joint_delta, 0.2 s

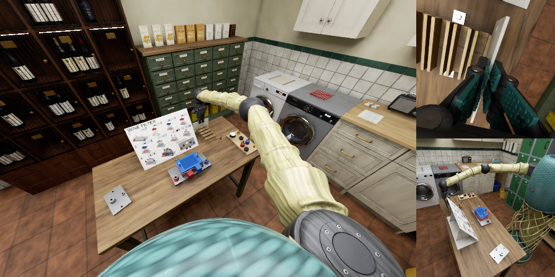R joints 86 26 73 43 101 74 -85, 1006 -331 107, 0 0 -100, 98 19 0, 5. Torso joints 821. Base. Camera 126 -32 812, 66 -27 -70, -38 -92 0

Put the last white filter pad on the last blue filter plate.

R500500500500500500500495 B500500500
